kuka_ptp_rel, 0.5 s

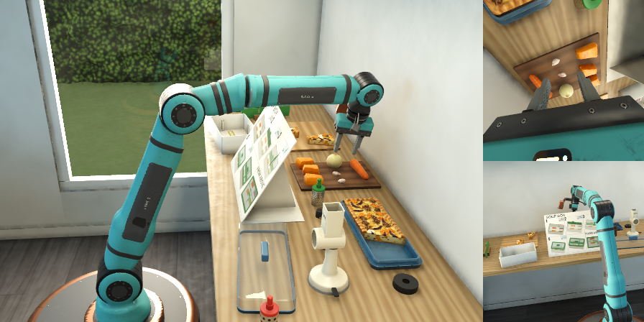R joints -41 17 75 13 93 -77, 601 529 152, -21 12 -97, -87 -47 13, 50. Base. Camera 956 -849 761, -43 80 -43, 88 48 1

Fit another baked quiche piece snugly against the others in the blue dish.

PTP_REL {A1 0.10, A2 -0.01, A3 0.01, A4 0.06, A5 0.02, A6 -0.10}
SET_base({forward -79.7, left 121.8, turn_left -0.20})
